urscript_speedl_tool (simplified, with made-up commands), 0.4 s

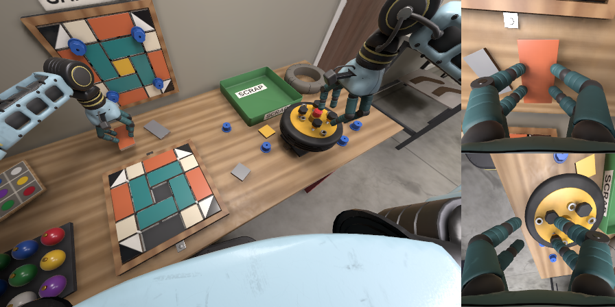R 280 311 331, 0 100 0, -25 0 97, 42, tips 19 -29 131, 19 29 131, -19 29 131, -19 -29 131. L -380 454 372, 1 100 0, -85 1 -52, 32, tips 18 24 131, 19 -24 131, -19 -24 131, -19 24 131. Base. Head -14 57. Camera 532, 1 84 54, 100 -1 0

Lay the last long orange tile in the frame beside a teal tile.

right: speedl(in_tool([-0.007, -0.002, 0.002, 0.00, 0.00, 0.00]), a=5)
right: rq_move(159)
right: set_thumb([0.000, 0.000, 0.000])
right: set_index([0.000, 0.000, 0.000])
right: set_middle([0.000, 0.000, 0.000])
right: set_ring([0.000, 0.000, 0.000])
left: speedl(in_tool([0.004, -0.005, -0.003, 0.00, 0.00, 0.00]), a=5)
left: rq_move(216)
left: set_thumb([0.000, 0.000, 0.000])
left: set_index([0.000, 0.000, 0.000])
left: set_middle([0.000, 0.000, 0.000])
left: set_ring([0.000, 0.000, 0.000])
set_base([-0.050, -0.208, 0.000])
set_head([0.00, 0.00])
